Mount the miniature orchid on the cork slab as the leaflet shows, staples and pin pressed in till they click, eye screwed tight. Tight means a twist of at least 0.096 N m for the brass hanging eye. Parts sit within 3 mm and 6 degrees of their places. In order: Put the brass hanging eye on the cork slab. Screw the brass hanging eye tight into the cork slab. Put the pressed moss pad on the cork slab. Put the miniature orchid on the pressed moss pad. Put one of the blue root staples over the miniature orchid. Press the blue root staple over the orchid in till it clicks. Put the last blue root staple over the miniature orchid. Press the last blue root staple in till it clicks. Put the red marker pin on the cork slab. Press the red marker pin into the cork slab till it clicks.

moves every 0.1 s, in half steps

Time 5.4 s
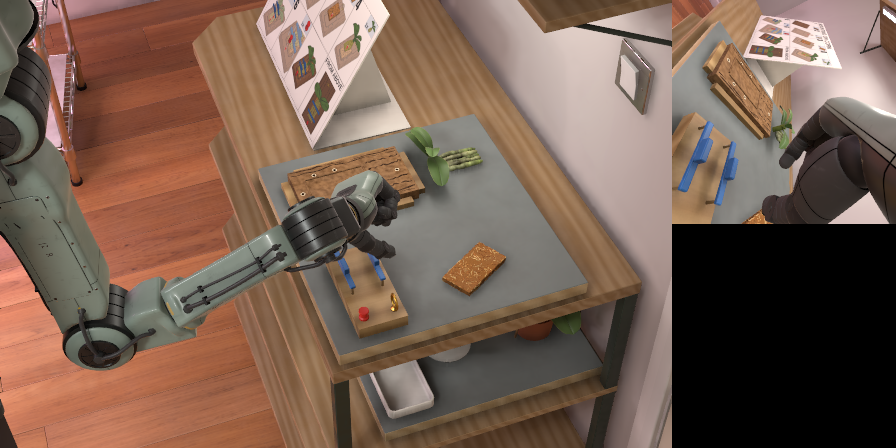C546 R505811542553583519490484598022t519528649i520584650m508552590r486548580e405802495

R515530423478466486500
R511526440483476489500
R509522458487486494500
R505516474492492497500
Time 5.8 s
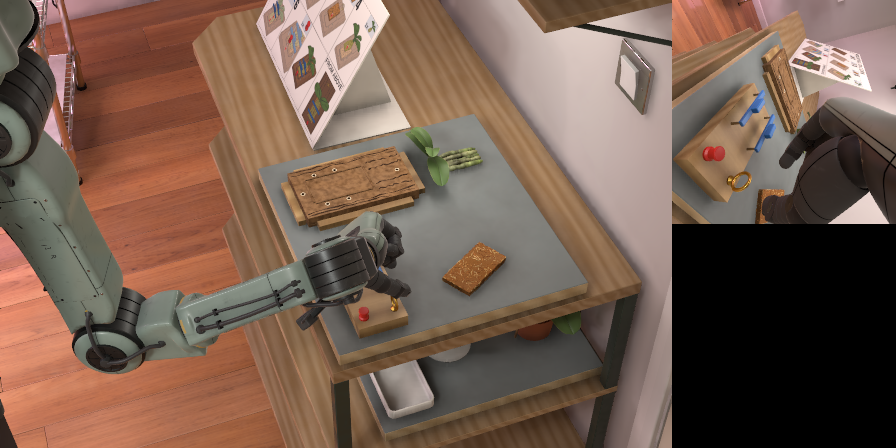C546 R508817528557580520469498595022t519528649i520584650m508552590r486548580e410802493

R502508489
R501502498497500501500
hold
hold
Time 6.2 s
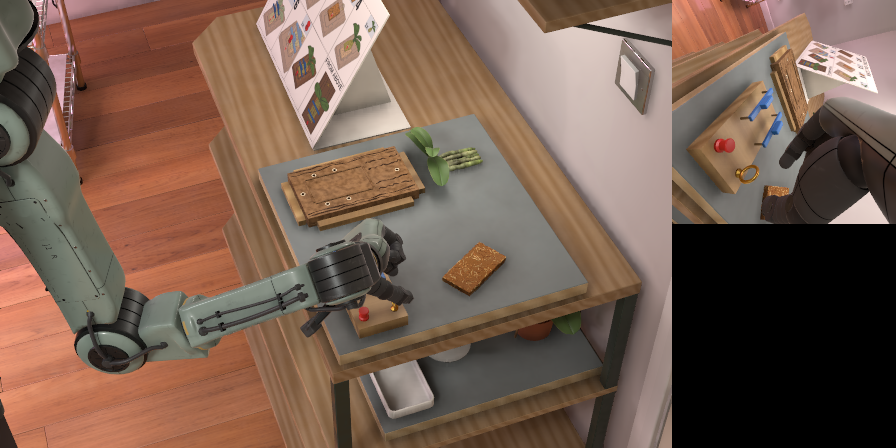C546 R509818527557580520468500595022t519528649i520584650m508552590r486548580e410802493

R493512500
R488526499
R490534501
R496534499
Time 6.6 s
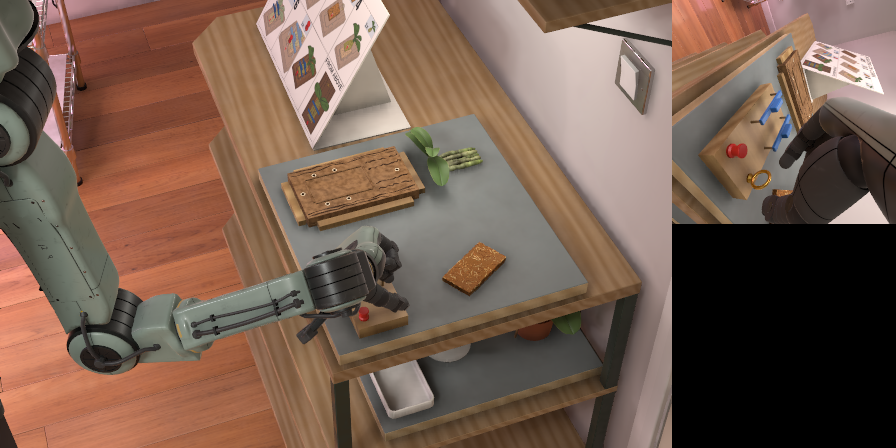C546 R507823527557580520468500595022t519528649i520584650m508552590r486548580e407802493

R500530500
R500524500
R499512502
R497504501
